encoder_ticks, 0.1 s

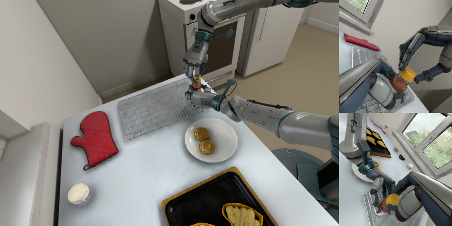R joints 95 6 78 43 -31 -67 -34, 665 77 914, 4 4 -100, 22 98 5, 29, tips 15 22 122, 22 64 123, 4 68 123, -12 60 119, -28 62 108. L joints 90 42 54 93 -49 42 24, 679 74 854, 48 -83 -28, -87 -48 -6, 34, tips 15 -19 122, 21 -68 123, 4 -68 123, -12 -68 119, -28 -64 108. Torso joints 744. Camera 502 616 1352, 35 -56 -75, -92 -37 -15
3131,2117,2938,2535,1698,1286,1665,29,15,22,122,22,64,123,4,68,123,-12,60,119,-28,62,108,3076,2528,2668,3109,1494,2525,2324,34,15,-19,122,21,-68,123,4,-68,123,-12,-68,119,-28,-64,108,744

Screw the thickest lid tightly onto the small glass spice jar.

3129,2116,2937,2533,1698,1288,1664,14,18,55,110,21,47,118,5,54,117,-12,58,119,-28,62,108,3076,2529,2668,3109,1494,2525,2324,19,17,-47,114,20,-53,120,4,-60,120,-12,-64,118,-28,-64,108,744
